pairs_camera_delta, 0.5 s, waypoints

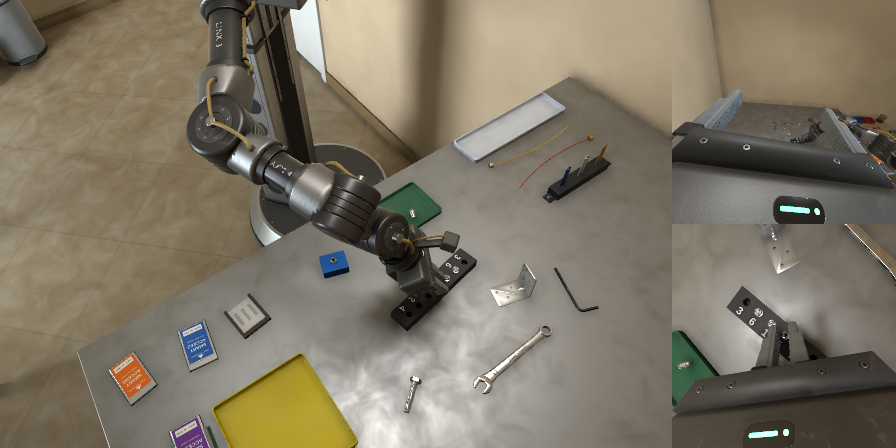R 184 105 934, 58 46 67, 7 80 -60, 14. L 195 -597 815, 38 76 -52, -92 37 -12, 110. Camera 862, -9 -59 -80

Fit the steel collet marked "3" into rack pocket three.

R: position x=+2 y=-11 z=-11 rotation rx=+0.0 ry=-0.1 rz=+0.0 grip=+6 | L: position x=+0 y=+0 z=+0
